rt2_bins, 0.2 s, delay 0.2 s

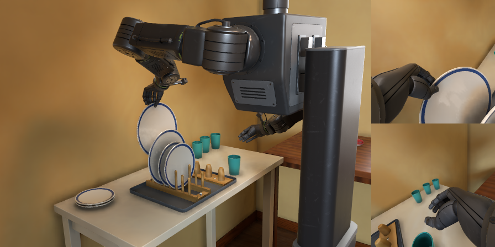R 421 -449 961, 67 46 -57, 57 -82 0, 18, tips 12 24 104, 18 55 105, 4 55 105, -11 55 102, -23 57 92. L 616 -104 1147, 27 -8 -96, -92 28 -28, 0, tips 14 -41 102, 18 -52 105, 4 -49 104, -10 -45 100, -23 -48 92. Base. Camera -363 855 1386, 63 -74 -23, -76 -64 -3

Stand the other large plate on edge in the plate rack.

0 128 128 128 128 128 128 198 128 128 128 128 128 128 128 128 128 128 128 128 128 128 128 122 128 111 127 122 127 255 128 128 128 128 128 128 128 128 128 128 128 128 128 128 128 128 128 128
